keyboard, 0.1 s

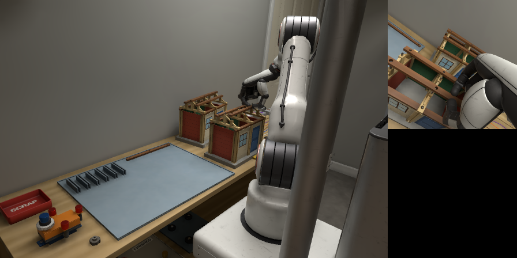R 278 389 1286, -3 100 -4, -76 0 65, 0, tips 24 51 154, 26 81 156, 9 64 89, -14 60 80, -31 60 72. Base. Camera 616, 1 36 93, 100 -4 0

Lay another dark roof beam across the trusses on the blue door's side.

> f2
